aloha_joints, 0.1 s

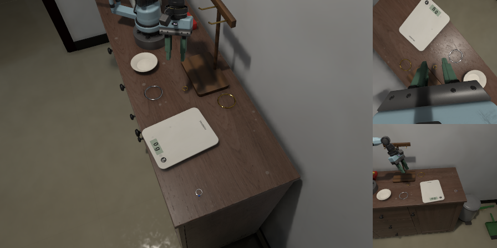R joints -54 -17 104 -15 72 -138, 244 241 194, 39 11 -91, 25 -97 -1, 36. Camera 855 573 853, -49 -25 -84, -41 91 -3
[-0.939, -0.290, 1.812, -0.270, 1.250, -2.410, 0.38]

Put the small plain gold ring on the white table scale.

[-0.929, -0.269, 2.000, -0.211, 1.199, -2.589, 0.38]
